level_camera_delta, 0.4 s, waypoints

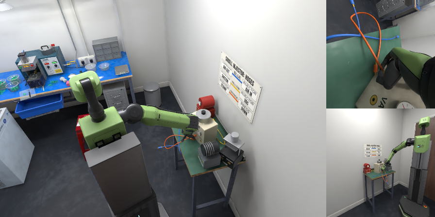R 144 1291 1129, 60 80 5, -45 28 85, 0, tips 18 36 104, 20 52 105, 7 45 63, -10 43 56. Base. Camera 2131, -5 65 76, 100 7 0

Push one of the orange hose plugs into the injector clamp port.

R509498503t503522486i504481487m500500500r500500500 B500500500
